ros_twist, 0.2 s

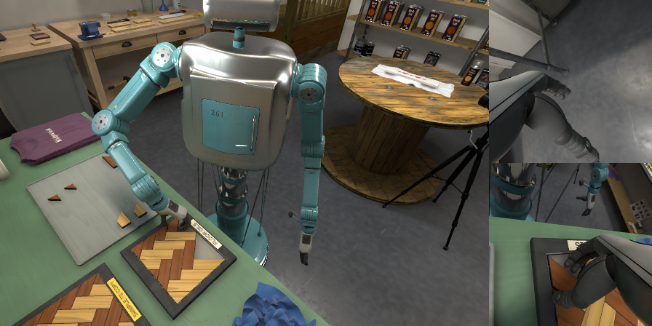R 350 -141 832, 5 -21 -98, -24 95 -21, 44, tips 14 16 125, 23 76 125, 6 76 125. L 152 391 576, -34 24 -91, -94 -1 34, 96, tips 15 12 123, 21 -106 124, 4 -106 125. Base. Camera 886 191 1680, -74 -12 -66, -22 97 7

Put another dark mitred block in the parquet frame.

right_twist: {linear: {x: 0.008, y: -0.026, z: 0.008}, angular: {x: 0.00, y: 0.00, z: 0.00}}
right_gripper: {position: 0.048}
right_thumb: {thumb_x: 0.000, thumb_y: 0.000, thumb_z: 0.000}
right_index: {index_x: -0.001, index_y: 0.009, index_z: -0.002}
right_middle: {middle_x: 0.000, middle_y: 0.000, middle_z: 0.000}
left_twist: {linear: {x: 0.000, y: 0.000, z: 0.000}, angular: {x: 0.00, y: 0.00, z: 0.00}}
left_gripper: {position: 0.096}
left_thumb: {thumb_x: 0.000, thumb_y: 0.000, thumb_z: 0.000}
left_index: {index_x: 0.000, index_y: 0.000, index_z: 0.000}
left_middle: {middle_x: 0.000, middle_y: 0.000, middle_z: 0.000}
cmd_vel: {linear: {x: 0.000, y: 0.000}, angular: {z: 0.00}}
